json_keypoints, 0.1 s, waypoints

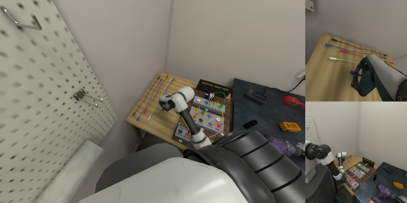R 374 -241 79, -11 6 -99, 95 31 -9, 0, tips 18 35 106, 19 55 108, 7 45 63, -10 43 56, -22 41 51. Base. Head -22 53. Camera 61 -32 666, 55 -22 -81, -37 -93 0
{"arm": {"points": [387.9, -248.2, 198.2, 365.0, -244.3, 80.0, 383.9, -238.2, 78.2], "thumb": [18.1, 35.5, 106.2], "index": [18.6, 55.4, 108.2], "middle": [6.8, 44.7, 62.6], "ring": [-10.3, 43.2, 55.6], "little": [-21.9, 41.5, 51.1]}, "base": [0.0, 0.0, 0.000], "head": [-0.382, 0.931]}

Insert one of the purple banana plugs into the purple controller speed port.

{"arm": {"points": [379.4, -268.6, 226.3, 357.0, -279.5, 108.5, 376.7, -275.4, 106.1], "thumb": [20.0, 52.4, 96.2], "index": [22.6, 39.4, 97.9], "middle": [6.7, 44.7, 63.4], "ring": [-10.4, 43.4, 55.1], "little": [-21.4, 41.1, 51.8]}, "base": [0.1, 0.1, 0.000], "head": [-0.378, 0.921]}
